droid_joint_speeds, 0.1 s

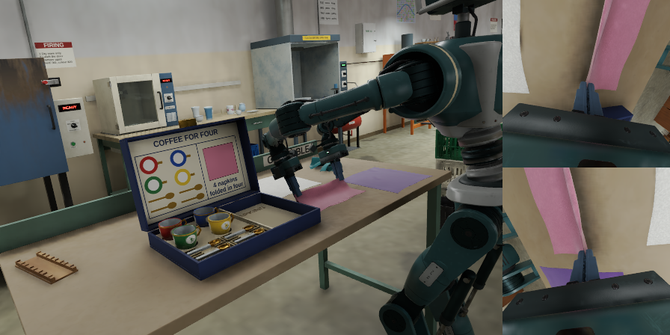R joints 83 6 -114 61 -60 74 -40, 450 -4 38, -39 12 -91, 92 -4 -39, 2. L joints 75 36 -96 70 -79 89 -58, 462 229 38, -40 -8 -91, -92 4 40, 2. Torso joints 421. Base. Camera -376 1125 449, 75 -62 -24, -66 -75 -10

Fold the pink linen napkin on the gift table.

[-0.11, -0.09, 0.05, -0.34, 0.08, 0.15, -0.23, 1.00, -0.03, -0.14, 0.00, -0.29, 0.05, 0.09, -0.14, 0.99, 0.000, 0.000, 0.000, 0.00]
